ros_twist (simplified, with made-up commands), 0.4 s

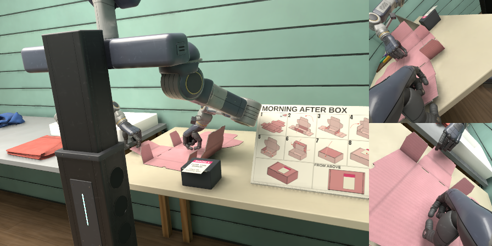R 520 -13 22, -1 -7 -100, 15 99 -7, 1, tips 17 32 107, 19 51 108, 6 44 74, -10 40 66, -21 39 60. L 478 297 23, -1 -11 -99, 15 98 -11, 28, tips 16 -17 107, 16 -77 108, 6 -44 74, -10 -40 66, -21 -39 60. Base. Camera -767 -640 532, 86 44 -25, 43 -90 -8

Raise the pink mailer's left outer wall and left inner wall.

right_twist: {linear: {x: -0.003, y: 0.000, z: -0.070}, angular: {x: 0.00, y: 0.00, z: 0.00}}
right_gripper: {position: 0.000}
right_thumb: {thumb_x: 0.000, thumb_y: 0.015, thumb_z: 0.000}
right_index: {index_x: 0.000, index_y: 0.000, index_z: 0.000}
right_middle: {middle_x: 0.000, middle_y: 0.000, middle_z: 0.000}
right_ring: {ring_x: 0.000, ring_y: 0.000, ring_z: 0.000}
right_little: {little_x: 0.000, little_y: 0.000, little_z: 0.000}
left_twist: {linear: {x: -0.008, y: -0.030, z: -0.043}, angular: {x: 0.00, y: 0.00, z: 0.00}}
left_gripper: {position: 0.028}
left_thumb: {thumb_x: 0.000, thumb_y: 0.000, thumb_z: 0.000}
left_index: {index_x: 0.000, index_y: 0.000, index_z: 0.000}
left_middle: {middle_x: 0.000, middle_y: 0.000, middle_z: 0.000}
left_ring: {ring_x: 0.000, ring_y: 0.000, ring_z: 0.000}
left_little: {little_x: 0.000, little_y: 0.000, little_z: 0.000}
cmd_vel: {linear: {x: 0.000, y: 0.000}, angular: {z: 0.000}}
